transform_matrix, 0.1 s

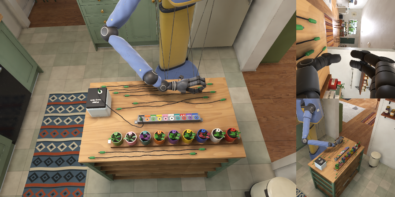R 708 -225 1017, 38 92 -4, 4 2 100, 23, tips 0 -24 158, 15 22 160, -15 22 160. Base. Camera 1235 -768 2071, -48 15 -87, 37 93 -4
matrix: -0.924 0.043 0.379 0.708 0.380 0.023 0.925 -0.225 0.031 0.999 -0.038 1.017; gripper: 0.023; thumb: 0.000 -0.024 0.158; index: 0.015 0.022 0.160; middle: -0.015 0.022 0.160
base: 0.000 0.000 0.000

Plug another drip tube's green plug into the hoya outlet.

matrix: -0.954 -0.052 0.295 0.723 0.286 0.140 0.948 -0.205 -0.091 0.989 -0.119 1.011; gripper: 0.024; middle: -0.015 0.023 0.160
